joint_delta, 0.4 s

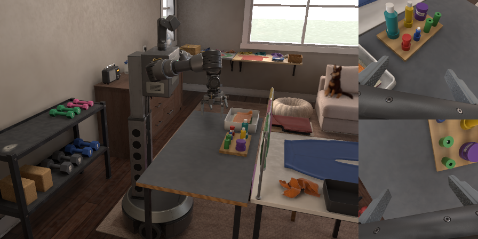R joints 109 26 -114 130 -68 4 110, 405 -186 231, 0 0 -100, 99 -15 0, 110. L joints 69 53 -98 130 -22 -23 75, 434 113 179, 32 -71 -63, -91 -41 0, 107. Torso joints 788. Base. Camera 524 -2008 906, -16 92 -36, 98 18 1

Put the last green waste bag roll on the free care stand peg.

done
